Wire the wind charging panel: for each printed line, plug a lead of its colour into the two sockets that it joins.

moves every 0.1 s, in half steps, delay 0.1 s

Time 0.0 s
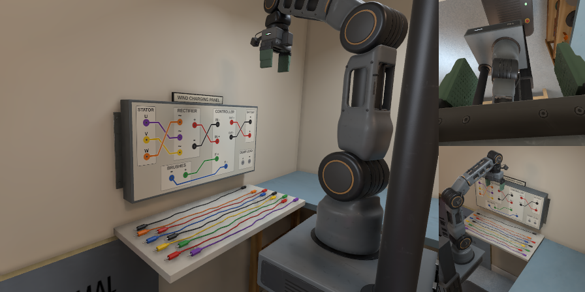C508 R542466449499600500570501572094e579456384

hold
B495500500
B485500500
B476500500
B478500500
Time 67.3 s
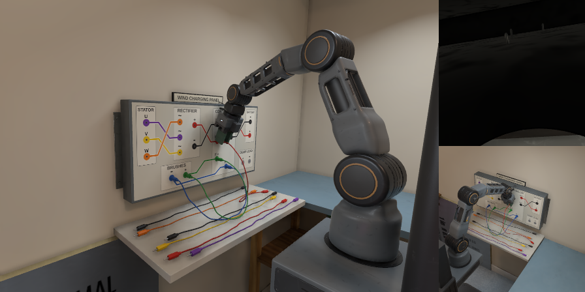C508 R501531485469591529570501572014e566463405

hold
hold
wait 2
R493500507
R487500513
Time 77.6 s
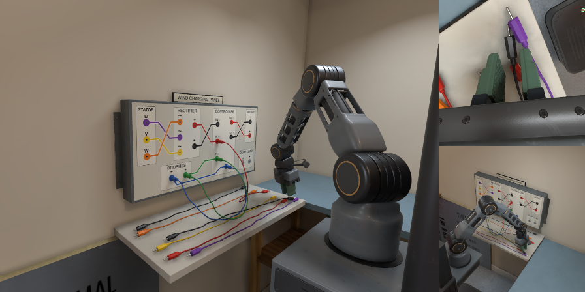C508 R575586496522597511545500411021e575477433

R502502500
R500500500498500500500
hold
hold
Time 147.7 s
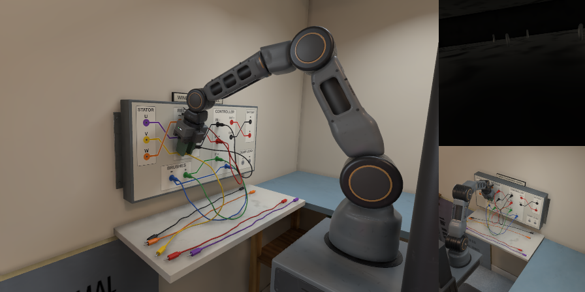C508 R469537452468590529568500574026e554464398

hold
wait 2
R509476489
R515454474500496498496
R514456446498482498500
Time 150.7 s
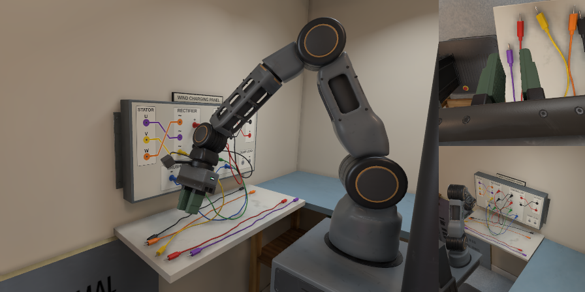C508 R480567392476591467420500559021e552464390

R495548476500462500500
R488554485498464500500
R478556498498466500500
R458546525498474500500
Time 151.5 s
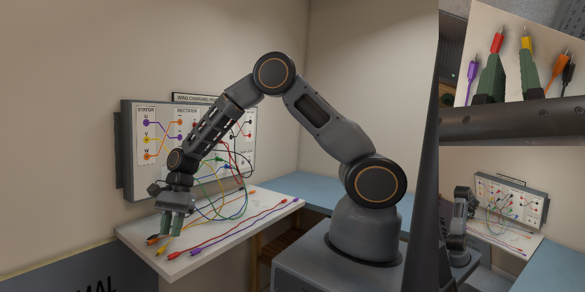C508 R467583398489591459404501528021e532478398

hold
hold
hold
R495516490
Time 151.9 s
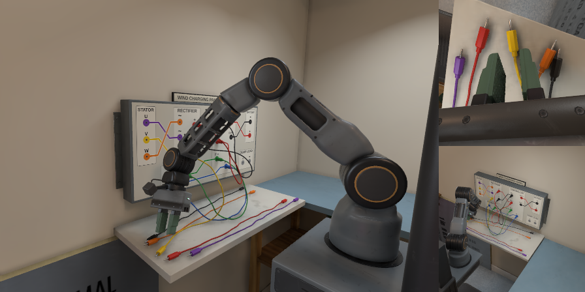C508 R465583400488591459404501529021e530481400

R492532483500504500500
R492536485
R495532488
R497528494500502502500
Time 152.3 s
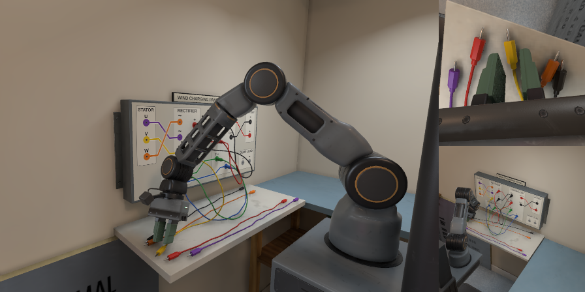C508 R463589397488591459405501530021e527484399

R500522496
R502512500
hold
hold
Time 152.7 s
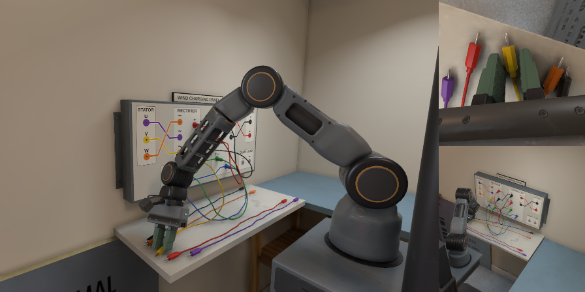C508 R463592397487591460405500531021e526486399

R500506500500500500479
hold
hold
hold
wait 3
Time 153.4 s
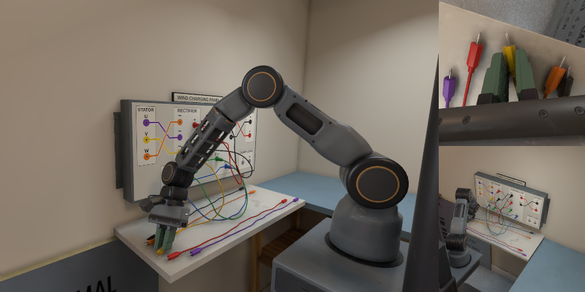C508 R464592397487591460405500531012e526486399

hold
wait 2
R504478502502502500500
R514452499502504500500
R542448477506516497500
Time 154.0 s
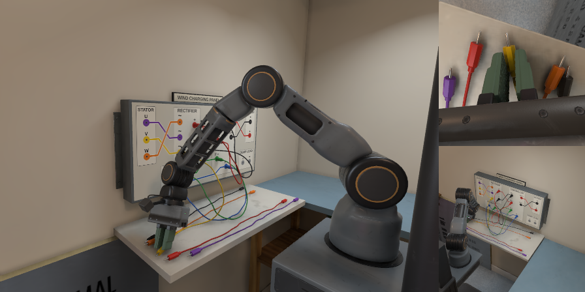C508 R464591397487591460405500532012e527484399

R566462457510528495500
R562464457510534495500
R545458471506534497500
R525452487502536498500
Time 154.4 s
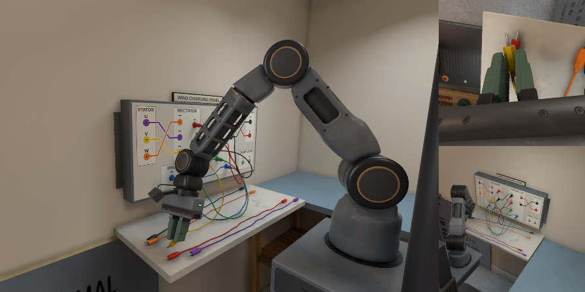C508 R476580390482593469414500551012e542469391

R510448499500536498500
R499448508500536500500
R492448515500536500500
R488452519500536500500
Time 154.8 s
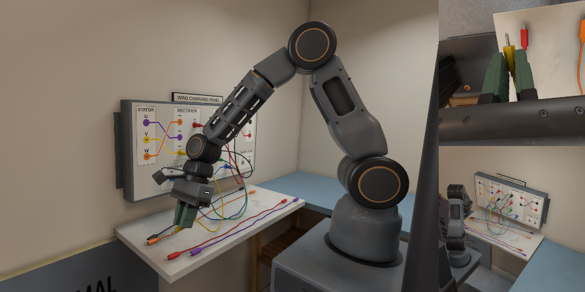C508 R478571389475594475428500570012e549465388

R484454522498538502500
R482458524498538502500
R480458524500536502500
R479460526500536502500
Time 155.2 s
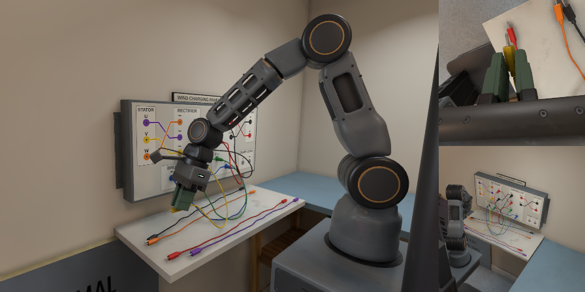C508 R475561394469593482450500587012e555462387

R477462527500538502500
R477462529500538502500
R477462529500538502500
R477464529498538502500
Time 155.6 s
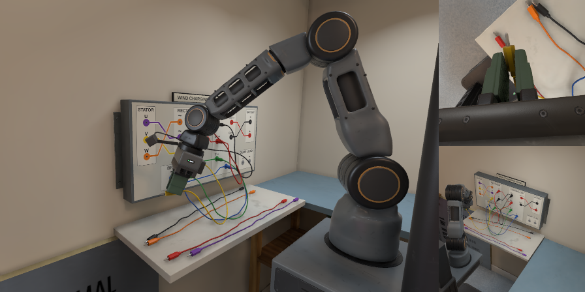C508 R470552399464593491475500597012e558461387

R477464529498536502500
R477464529500536502500
R477464529502538502500
R479466528500538502500
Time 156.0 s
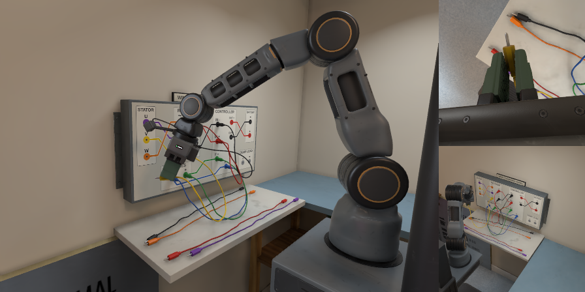C508 R465544406461592501502500600012e558461387

R479466528500538502500
R479466528500536502500
R477466527500536502500
R477468529500538502500
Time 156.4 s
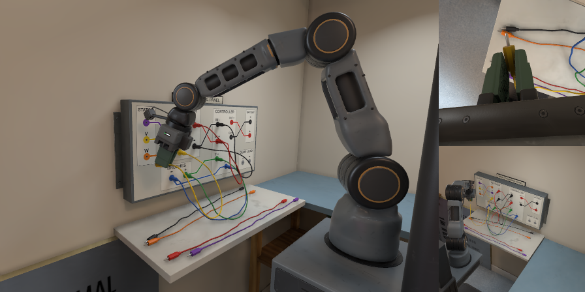C508 R460537411462592512529500596012e556461387

R477470529502538502500
R479470526502538502500
R478472524502536502500
R482474522502532502500
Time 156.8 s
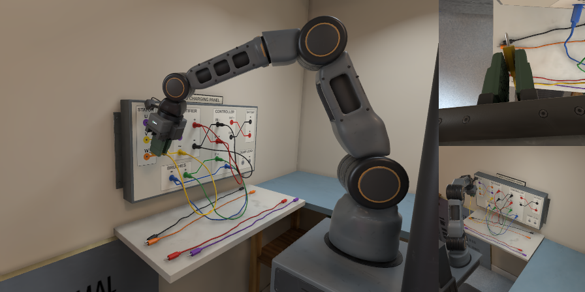C508 R455530417466591522555500584012e552463388

R486480520500526502500
R493488511500514502500
hold
R500500500
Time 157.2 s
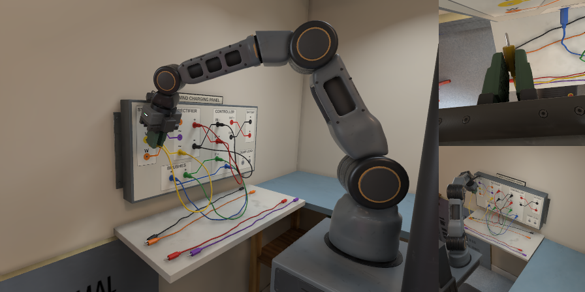C508 R452526421470591529569500572012e549465388

hold
hold
hold
hold
R497492510
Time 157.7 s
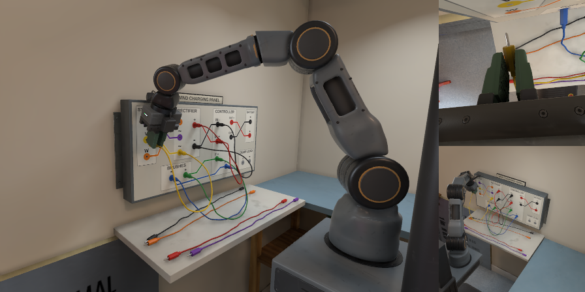C508 R452526421469591529569500572012e549465388

R496486519500502500500
R494486523
R494492519
R494498515
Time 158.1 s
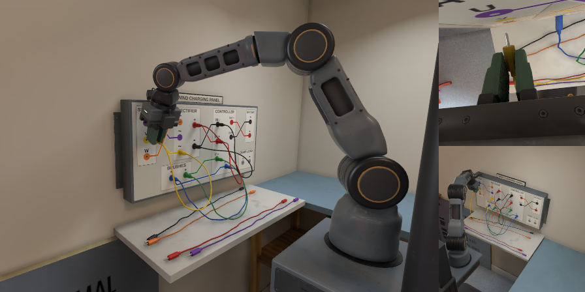C508 R451524425470591529570500572012e548466389

R491500511
R489500511
R487498513
R486500516
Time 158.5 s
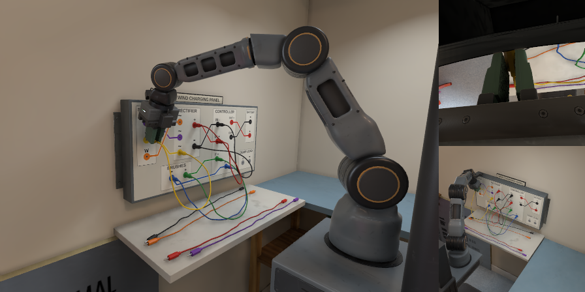C508 R449524427470591529570500572012e546467391

R484500518
R484500518502500502500
R482500518
R486500516
